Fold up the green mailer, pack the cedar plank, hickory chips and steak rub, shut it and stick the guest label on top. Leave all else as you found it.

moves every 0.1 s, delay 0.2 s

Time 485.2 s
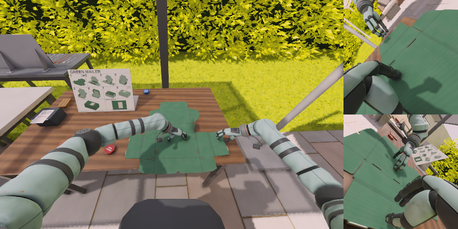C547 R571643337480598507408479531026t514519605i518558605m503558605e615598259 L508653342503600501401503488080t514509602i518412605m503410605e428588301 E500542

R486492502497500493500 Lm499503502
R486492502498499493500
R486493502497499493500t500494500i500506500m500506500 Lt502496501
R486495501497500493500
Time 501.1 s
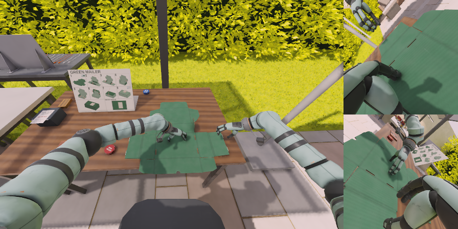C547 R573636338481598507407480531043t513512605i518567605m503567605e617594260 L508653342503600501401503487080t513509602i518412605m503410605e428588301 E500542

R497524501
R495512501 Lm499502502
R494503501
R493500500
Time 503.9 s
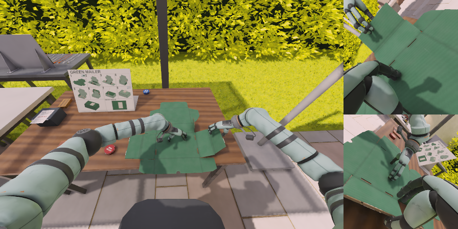C547 R561631337494600502405493532041t514514604i518568605m503568605e617590266 L508653342503600501401503487080t513509602i518412605m504410605e428588300 E500542

Rt499498500
Rt499498500
Lm499502502
R500500500
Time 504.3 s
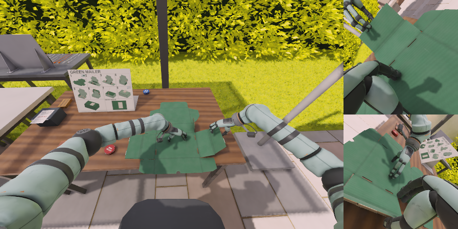C547 R562629338497600502405497532043t514512605i518568605m503568605e617588267 L508653342503600501401503487080t513509602i518412605m504410605e428588300 E500542

hold
hold
R500499501
Lt499496501
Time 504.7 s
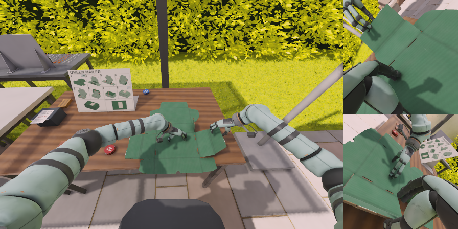C547 R562629338497600502405497532045t513510605i518568605m503568605e617588267 L508653342503600501401503487080t513509602i518412605m504410605e428588300 E500542

hold
hold
hold
hold
hold
hold
hold
Lt499497500
hold
hold
Lm498502501
hold
hold
hold
hold
hold
Lt499496501
Lm499502502
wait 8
Rt501501500
Lt499497500
hold
hold
hold
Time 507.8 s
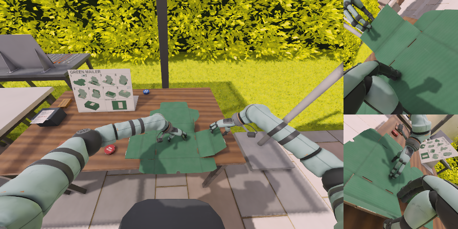C547 R562629338497600502405497532045t513510605i518568605m503568605e617588267 L508653342503600501401503487080t513509602i518412605m503410605e428588300 E500542

hold
hold
Rt500502500
hold
hold
hold
hold
Lt499496501
hold
hold
hold
Rt501501500
hold
hold
hold
hold
Lt499497500
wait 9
Rt500502499
hold
Lt500496501
hold
Rt501501500
hold
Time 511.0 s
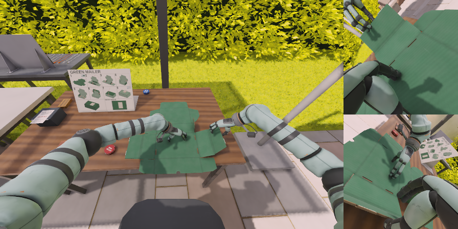C547 R562629338497600502405497532044t513511604i518568605m503568605e617588267 L508653342503600501401503487080t513509602i518412605m504410605e428588300 E500542

hold
Rt500500501
hold
hold
Lt499497500
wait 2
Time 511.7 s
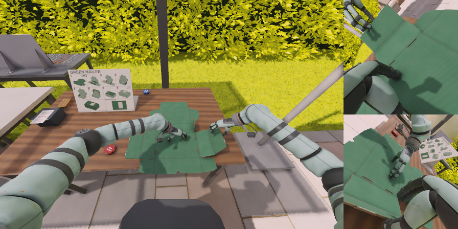C547 R562629338497600502405497532045t513510605i518568605m503568605e617588267 L508653342503600501401503487080t513509602i518412605m503410605e428588300 E500542

Rt501502500
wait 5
Lt499496501
Rt500502499
hold
hold
hold
hold
Lm498502501
Rt501502501
hold
Lt499497500
hold
hold
Lm499502502
hold
hold
Rt500501499
hold
hold
hold
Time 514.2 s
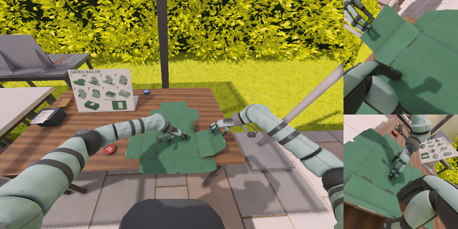C547 R562629338497600502405497532044t513511604i518568605m503568605e617588267 L508653342503600501401503487080t513509602i518412605m503410605e428588300 E500542

Lt500496501
hold
hold
hold
Rt501502501
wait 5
R506507501500500502500
R513513501501500504500t501501499 Lt499497500
R517512498502500505500
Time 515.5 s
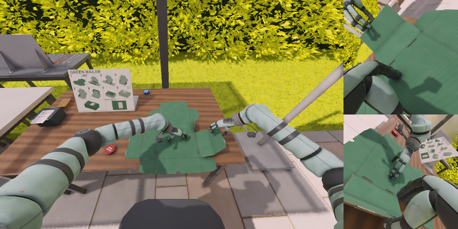C547 R563629338497600502405496532044t513511605i518568605m503568605e617588267 L508653342503600501401503487080t513509602i518412605m503410605e428588300 E500542

R518506493502501506500t500501499
R515497479503503508500
R508489465503505510500t499499500
R499487456504506512500e514503446
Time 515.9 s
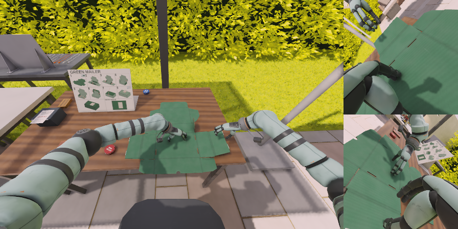C547 R570633335488599505406487533043t513512604i518568605m503568605e619591261 L509653342503600501401503487080t513509602i518412605m504410605e428588300 E500542

R491491453504506512500e508507442
R483501455504505511500e499513446
R476514461504504510500
R476529474502503507500 Lt500496501
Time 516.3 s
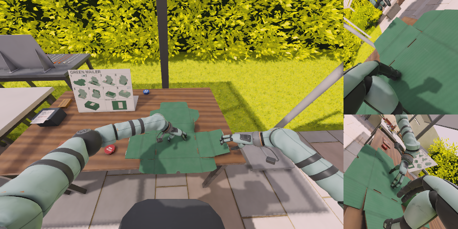C547 R568629316473595513413470539044t513511604i518568605m503568605e625592239 L508653342503600501401503487080t513509602i518412605m503410605e428588301 E500542

R481539487
R486541496500500501500
R489538500
R491529501
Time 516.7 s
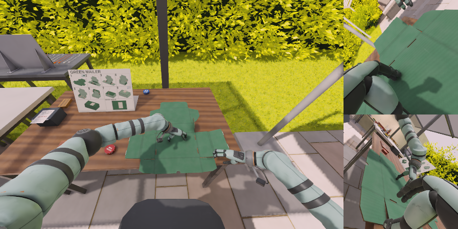C547 R558643306465592517418461541044t513511604i518568605m503568605e618602224 L509653342503600501401503487080t513509602i518412605m503410605e428588301 E500542

R491520501
R488510500
R485499500
R487484501 Lm500503502
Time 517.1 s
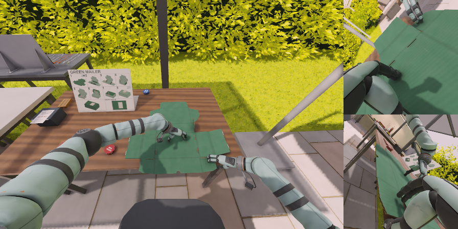C547 R554654306465592518418461541044t513511604i518568605m503568605e611609224 L508653342503600501401503487080t513509602i518412605m503410605e428588301 E500542

R490471501 Lt500497501
R486468501498500497500t502503501e509491509 Lt500497500
R480473501497500494500t502504501e507494516 Lt500497500
R475480501495500492500t502504501e503498524
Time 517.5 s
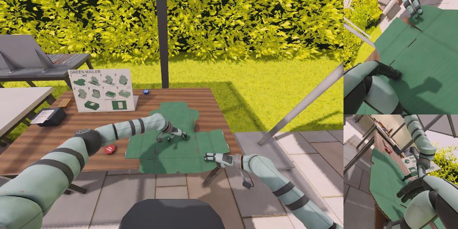C547 R549646306466592517417462541047t511508604i518568605m503568605e612608225 L508653342503600501401503487080t513509602i518412605m503411605e428588301 E500542

R470486502495500491500t502504500
R467492502497500494500t502503500
R465498501
R466508500
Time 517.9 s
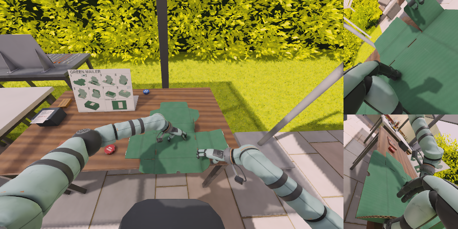C547 R538639306478597512413475543045t513510605i518568605m503568605e613607235 L508653342503600501401503487080t513509602i518412605m504410605e428588301 E500542

R469516499
R477522500e476517497
R485523500
R492517500 Lm499503501
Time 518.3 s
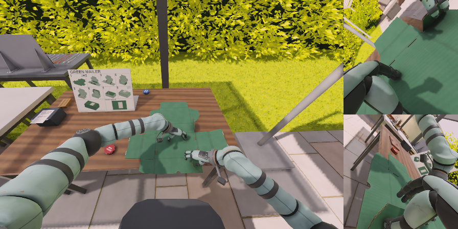C547 R524644305478597511413476543044t513511605i518568605m503568605e604615240 L509653342503600501401503487080t513509602i518412605m504410605e428588301 E500542

R497509500 Lt500496501
Rt500501500
Lt500496501
R499504502
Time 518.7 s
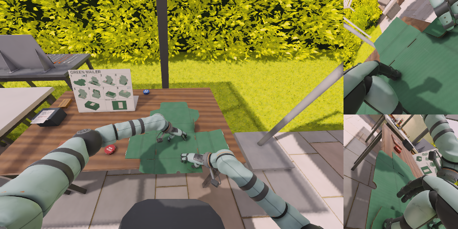C547 R521649306479597511413476543043t513512604i518568605m503568605e599618239 L509653342503600501401503487080t513509602i518412605m503410605e428588301 E500542

Rt501499500
R500504502
Lm500503502
hold
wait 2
